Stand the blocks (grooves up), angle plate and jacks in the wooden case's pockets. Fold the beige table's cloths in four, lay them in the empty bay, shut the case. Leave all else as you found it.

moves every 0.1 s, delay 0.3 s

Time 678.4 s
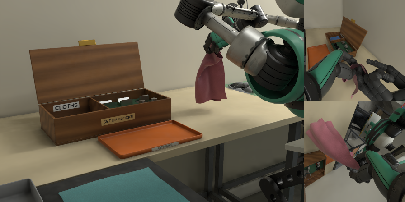C516 R563534599417522449555546430020t515530624i524565625m506564625r490541563l479539559e658523597 L561542591481571568597500526000t516459622i523444625m506443625r490457556l478458551e532501510

R504498502
R508497504
R513497507
R516496510
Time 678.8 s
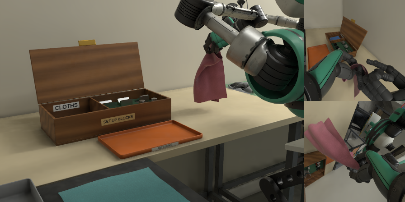C516 R563534600417522449555546430018t515530624i524564625m506564625r490541565l479539560e658523597 L561542591481571568597500526000t516459622i523444625m506443625r490457556l478458551e532501510

R519495512
R520494512
R519495511
R515496508
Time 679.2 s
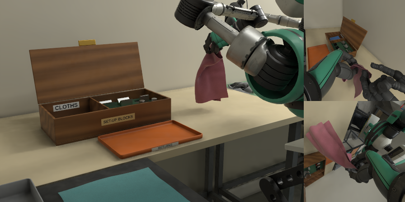C516 R567532602417522449555546430018t515531624i524563625m506563625r490541566l479539560e660523597 L561542591482571568597500526000t516459622i523444625m506443625r490457556l478458551e532501510

R508498505
hold
hold
R500500499
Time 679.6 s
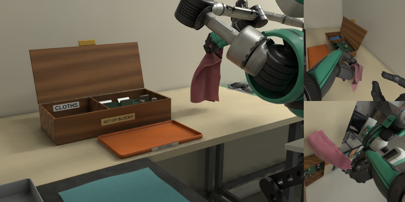C516 R575531607417522449555546430018t515531624i524563625m506563625r490541566l479539560e664523598 L561542591481571568597500526000t516459622i523444625m506443625r490457556l478458551e532501510

hold
hold
hold
hold
